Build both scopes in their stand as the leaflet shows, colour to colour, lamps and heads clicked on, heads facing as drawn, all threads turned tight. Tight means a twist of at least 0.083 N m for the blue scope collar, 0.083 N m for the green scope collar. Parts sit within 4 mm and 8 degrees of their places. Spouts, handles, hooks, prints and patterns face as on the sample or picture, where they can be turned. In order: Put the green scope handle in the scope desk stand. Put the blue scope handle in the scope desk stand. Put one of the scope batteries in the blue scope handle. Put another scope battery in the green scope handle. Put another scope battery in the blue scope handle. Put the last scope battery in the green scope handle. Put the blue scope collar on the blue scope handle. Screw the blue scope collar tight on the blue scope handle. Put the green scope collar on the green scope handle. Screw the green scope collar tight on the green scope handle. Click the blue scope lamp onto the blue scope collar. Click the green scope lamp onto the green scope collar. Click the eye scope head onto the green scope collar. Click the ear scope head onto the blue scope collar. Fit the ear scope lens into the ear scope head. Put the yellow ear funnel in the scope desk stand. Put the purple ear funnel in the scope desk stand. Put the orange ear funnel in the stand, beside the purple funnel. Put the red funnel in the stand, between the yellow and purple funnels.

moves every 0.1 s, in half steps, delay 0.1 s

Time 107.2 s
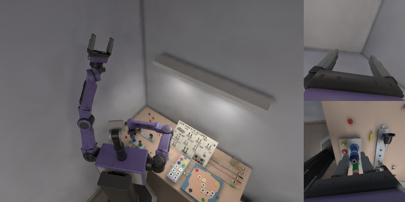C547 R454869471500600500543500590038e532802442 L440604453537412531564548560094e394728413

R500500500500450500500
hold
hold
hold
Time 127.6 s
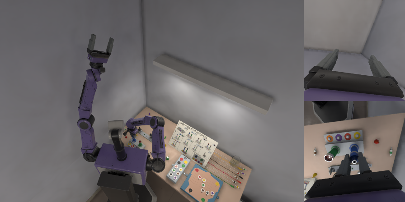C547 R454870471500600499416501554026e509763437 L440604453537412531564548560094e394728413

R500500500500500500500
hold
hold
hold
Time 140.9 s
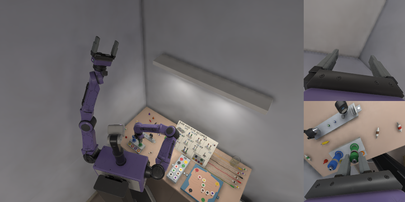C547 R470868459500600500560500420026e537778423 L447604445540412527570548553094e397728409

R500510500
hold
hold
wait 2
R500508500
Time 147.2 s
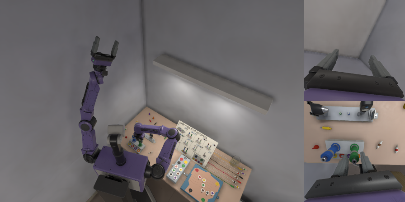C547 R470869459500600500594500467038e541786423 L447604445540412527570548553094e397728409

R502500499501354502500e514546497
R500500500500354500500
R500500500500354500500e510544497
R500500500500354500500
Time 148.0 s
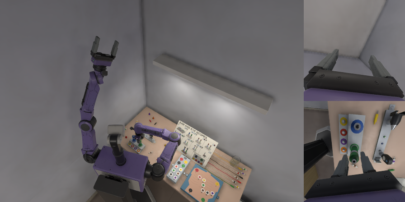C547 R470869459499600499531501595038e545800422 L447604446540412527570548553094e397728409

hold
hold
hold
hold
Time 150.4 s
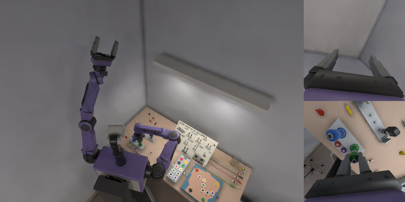C547 R470869459500600500596500529026e543793423 L447604445540412527570548553094e397728409

R502514499498648501500e485462501
R502514499498648501500e483462502
R502514499498648501500e482462500
R500514500498648501500e478462500
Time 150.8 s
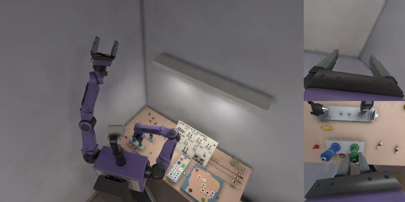C547 R470869459500600500586500449026e541786423 L447604445540412527570548553094e397728409

R500514500498646501500e476460501
R500514500498648501500e473460501
R500514500498648501500e470458500
R500514500498648501500e470458498
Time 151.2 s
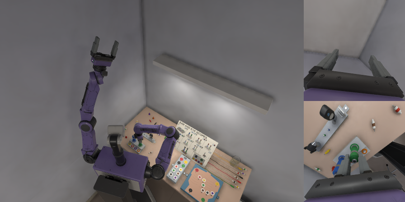C547 R470869459500600501522501402026e537778423 L447604445540412527570548553094e397728409

R502514499498646501500e464456496
R502514499498646501500e461456495
R502512499498648501500e458456493
R502512499498648501500e453456493
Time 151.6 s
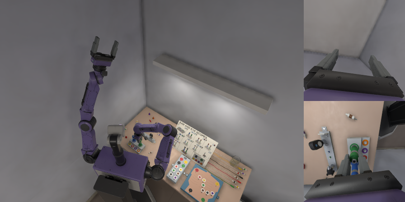C547 R470869459500600500443500418026e532770422 L447604445540412527570548553094e397728410

R502512499498648501500e450458490
R500512500498648501500e445458490
R500512500498648501500e442460488
R500512500498648501500e437462488
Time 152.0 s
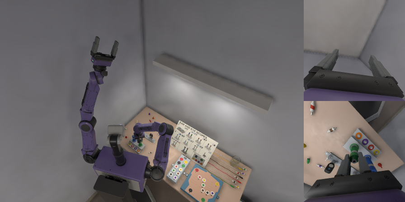C547 R470869459500600500401500485026e524762420 L447604445540412527569548553094e397728409

R500512500498648501500e435464484
R500512500500648500500e433468484
R500512500500644500500
R500512500501630502500
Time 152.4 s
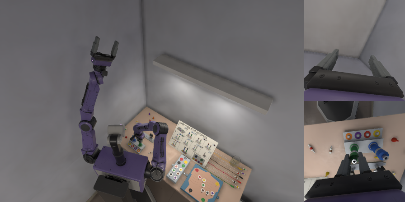C547 R470869459500600500422500563026e514756418 L447604445540412527570548553094e397728409

R500512500501608502500
R500506500500572500500
R500502500
R501500502
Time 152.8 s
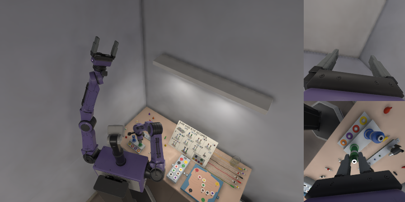C547 R470869458500600500477500597026e504752414 L447604445540412527570548553094e397728409

hold
hold
R500500500
hold
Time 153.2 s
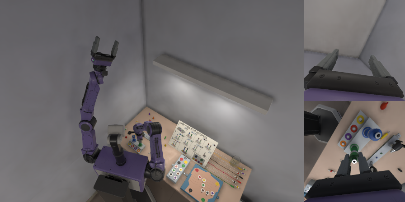C547 R470869459500600500481500598026e504752414 L447604445540412527570548553094e397728409

hold
R500500500501500502512
hold
hold
R500500500500500500500
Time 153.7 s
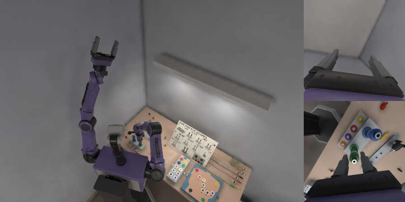C547 R470869459499600500481500598038e504751414 L447604445540412527570548553094e397728409

R500500500500476500500e514506506
R500500500500432500500
R500500500500392500500e555522518
R502500499500368500500
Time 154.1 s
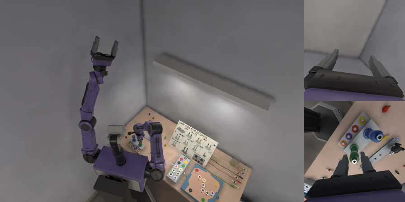C547 R470869459499600500468500595038e506752415 L447604445540412527570548553094e397728409

R502500499502358499500e568534523
R500500500502356499500
R500502500502354499500
R501500502500354500500e561546517
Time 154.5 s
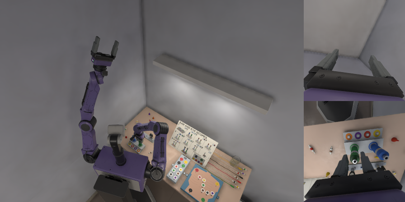C547 R470869458500600500411500546038e517757418 L447604445540412527570548553094e397728409

R501500502500354500500
R501500502500356500500e558552515
R500500500500356500500
R500500500500356500500e549554511
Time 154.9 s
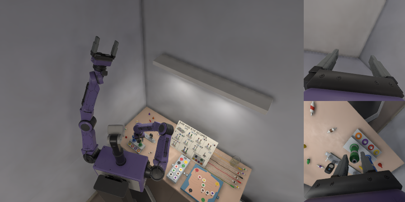C547 R470869459500600500410500457038e528766421 L447604445540412527570548553094e397728409

R500500500503354501500
R500502500503354501500e542554507
R500502500502354499500
R500500500500356500500e532552506
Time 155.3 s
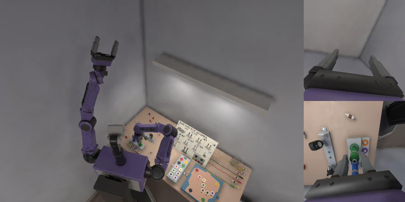C547 R470869459499600500460500408038e534773422 L447604446540412527570548553094e397728409

R500500500500356500500
R500500500500354500500e528552501
R500500500502354499500
R500500500502354499500e522550500
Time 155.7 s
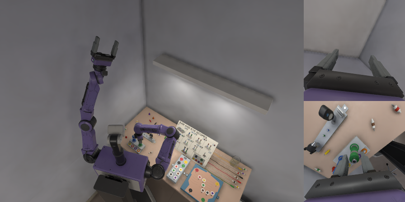C547 R470869459500600500549500413038e540783423 L447604446540412527570548553094e397728409

R500500500500354500500
R502500499500354500500
R500500500500354500500e517546498
R500500500501354502500
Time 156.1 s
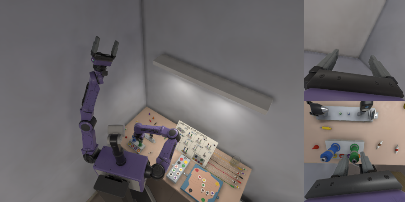C547 R470869459500600500594500467038e542788423 L447604445540412527570548553094e397728409

R500500500501354502500e514548497
R500500500501354502500
R500500500502356499500e509542495
R500500500502356499500
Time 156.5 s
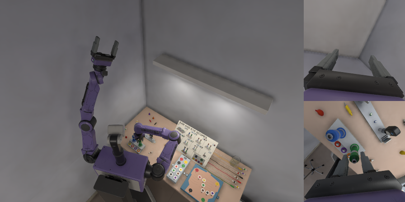C547 R470869459499600500588501547038e544795423 L447604445540412527570548553094e397728409

R500502500500364500500e505540497
R500502500500382500500
R500500500500412500500
R500500500500448500500
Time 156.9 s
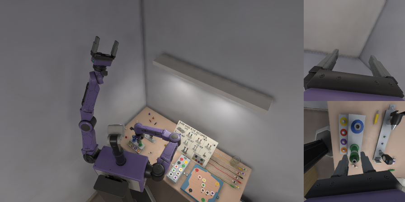C547 R470869459500600500531500595038e545802422 L447604446540412527570548553094e397728409

hold
hold
hold
hold
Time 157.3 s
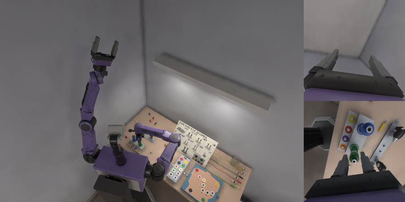C547 R470869459500600500509500600038e545803422 L447604445540412527570548553094e397728409

R500500500500500500462
hold
hold
hold
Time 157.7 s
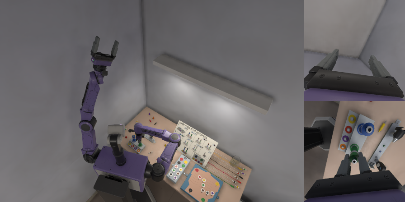C547 R470869459500600500509500600025e545803422 L447604445540412527570548553094e397728409

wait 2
R500506500
R500512500500508500500
R500514500500546500500e500502500
R500514500500590500500e498490501
R500514500500624500500e498480501
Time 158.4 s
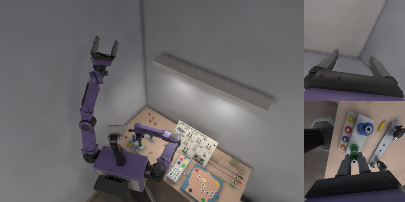C547 R470869459500600500515500599025e545803422 L447604445540412527570548553094e397728409

R500514500498640501500e496472502
R500514500498644501500e495470503
R500514500498642501500e493470504
R500514500498616501500e495476503
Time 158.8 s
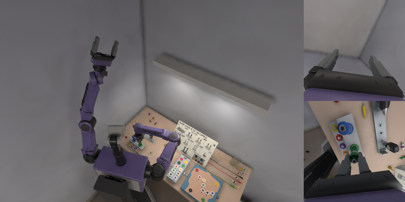C547 R470869459500600500576500564025e544798423 L447604445540412527570548553094e397728409

R500514500498588501500e495484503
R500514500498566501500e496490502
R500514500498556501500e496492502
R500514500498550501500e496492502
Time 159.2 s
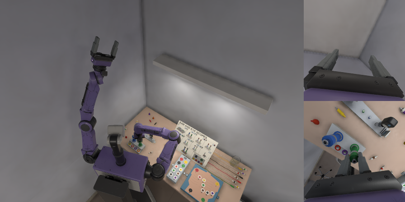C547 R470869459500600500599500513025e543793423 L447604445540412527570548553094e397728409

R500514500500554500500e496492502
R500512500500580500500e494484501
R500512500498610501500e492476502
R500512500498632501500e488468502
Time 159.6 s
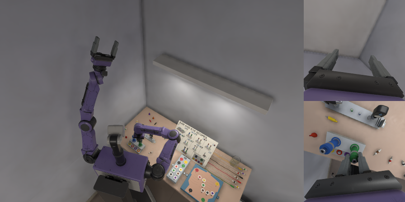C547 R470869459500600501598500481025e542791423 L447604445540412527570548553094e397728409

R502512499498642501500e485464501
R502512499498646501500e482462500
R500512500498646501500e479460500
R501512502498646501500e475458500
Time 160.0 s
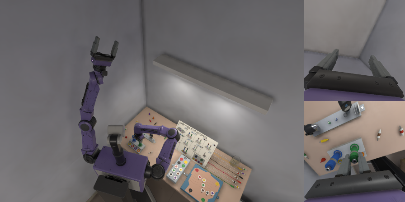C547 R470869459500600500559500419025e540784423 L447604445540412527570548553094e397728410

R503512501498648501500e473458501
R503512501500648500500e470458500
R502512499500648500500e467456497
R502512499498648501500e462456497
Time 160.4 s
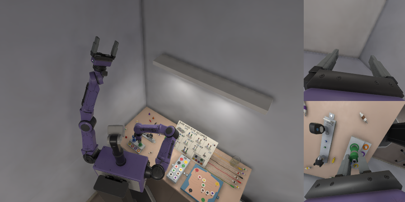C547 R470870459499600500481500402025e536777423 L447604445540412527570548553094e397728409

R502512499498648501500e460454496
R502512499498648501500e454456495
R502512499498648501500e452456494
R502512499498648501500e448458491
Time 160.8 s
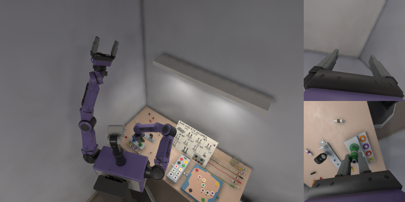C547 R470870459500600501415500447025e530768422 L447604445540412527570548553094e397728410

R502512499498648501500e445458490
R500512500498646501500e440460489
R500512500498646501500e437462488
R500512500498648501500e433466485 Le501500497
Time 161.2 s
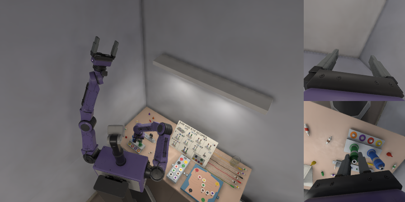C547 R470870459500600501407500536025e519759419 L447604445540412527570548553094e397728410

R500512500498646501500e435470484
R500512500498630501500
R500510500500608500500
R501506502500570500500
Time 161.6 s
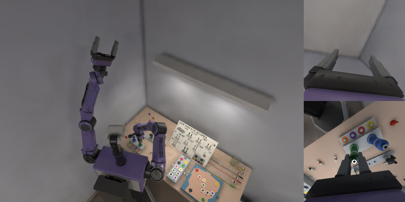C547 R470870458500600500451500587025e511755417 L447604445540412527570548553094e397728409

R501500502500538500500
hold
hold
R500500500
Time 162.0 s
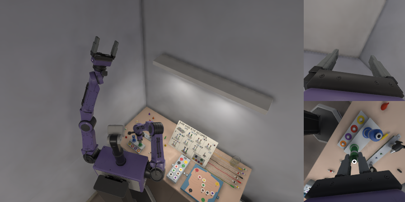C547 R470870459500600500480500598025e507753415 L447604445540412527570548553094e397728409

hold
hold
hold
R500500500500500500513
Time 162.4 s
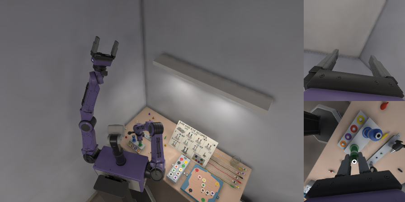C547 R470870459500600500481500598025e507753415 L447604445540412527570548553094e397728409

hold
hold
hold
R500500500500476500500
R500500500500432500500e535514511
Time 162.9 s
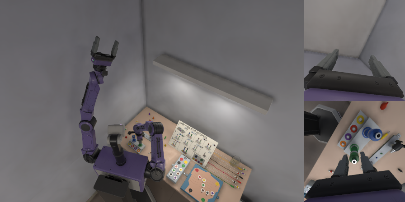C547 R470870459500600500481500598038e507753415 L447604445540412527570548553094e397728409

R500500500500392500500
R502500499500368500500e567532519
R502500499500358500500
R502500499500356500500e568542518
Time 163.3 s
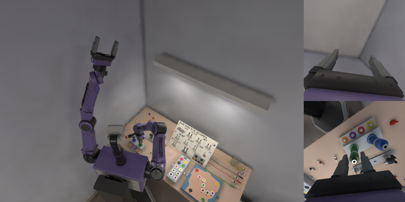C547 R470870459500600500437500578038e514756418 L447604446540412527570548553094e397728409

R501500502501354502500
R501500502501354502500e560548516
R501500502503356501500e555550514
R500500500502356499500
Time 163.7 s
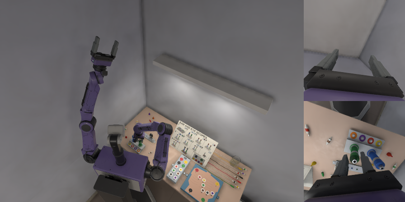C547 R470869458499600500400499507038e524763420 L447604445540412527570548553094e398728408

R500500500502356499500e547552512
R500500500500354500500
R500500500500354500500e540554508
R500502500500354500500
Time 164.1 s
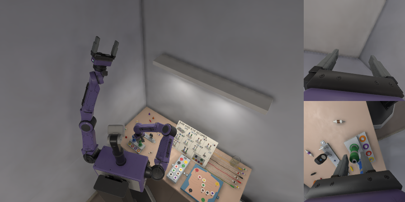C547 R470869459500600500434500425038e534773423 L447604445540412527570548553094e397728409

R500502500502354499500e531552504
R500500500503356501500
R500500500500356500500e528550501
R500500500500356500500
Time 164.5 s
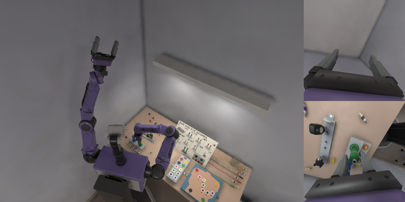C547 R470870459500600500500500400038e538779423 L447604446540412527570548553094e397728409

R500500500500354500500e521548500
R500500500500354500500
R500500500503354501500e520546499
R500500500503354501500
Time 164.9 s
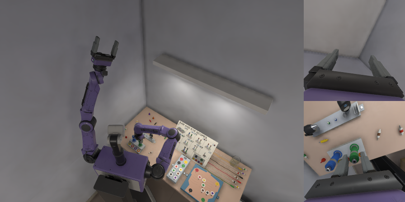C547 R470870459500600499573500432038e541787423 L447604446540412527570548553094e398728409

R500500500500354500500e514546497
R500500500500354500500
R500502500500354500500e510546497
R500500500500354500500
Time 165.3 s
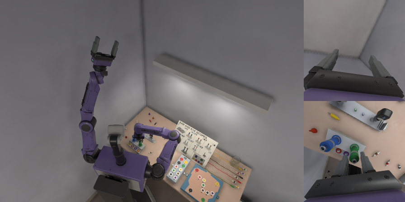C547 R470869459500600500600500507038e543794423 L447604445540412527570548553094e398728409

R502500499503354501500e509544495
R502500499503354501500
R500500500501364502500e506540494
R500500500500382500500
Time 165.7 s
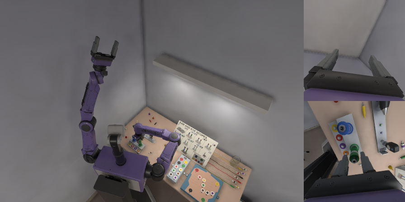C547 R470870458500600500562500578038e545800422 L447604446540412527570548553094e398728409

R500500500500414500500
R500500500500448500500
hold
R500500500
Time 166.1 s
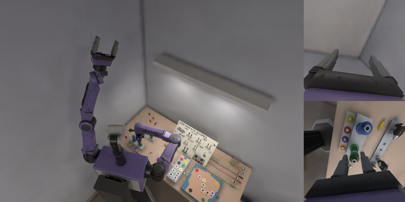C547 R470869459499600500510500599038e545804422 L447604446540412527570548553094e398728409

hold
hold
R500500500500500500462
hold
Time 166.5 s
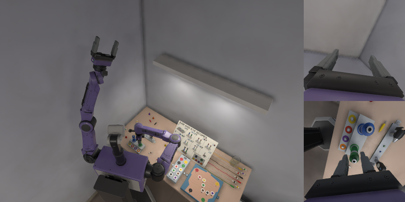C547 R470870459499600500508500600038e545804422 L447604445540412527570548553094e398728409

hold
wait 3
R500512500
R500522500500508500500e497516499
R500524500500546500500e498508501
